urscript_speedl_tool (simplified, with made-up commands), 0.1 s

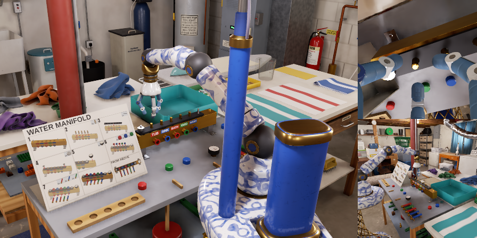R -113 673 1541, 0 100 0, 98 0 -22, 42, tips 0 -29 146, 25 15 146, -25 15 147. Base. Camera 856, 1 41 91, 100 -2 0

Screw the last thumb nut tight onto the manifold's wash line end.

speedl(in_tool([0.000, 0.000, 0.000, 0.00, 0.00, 0.00]), a=5)
rq_move(180)
set_thumb([0.000, 0.000, 0.000])
set_index([0.000, 0.000, 0.000])
set_middle([0.000, 0.000, 0.000])
set_base([0.013, -0.025, 0.00])
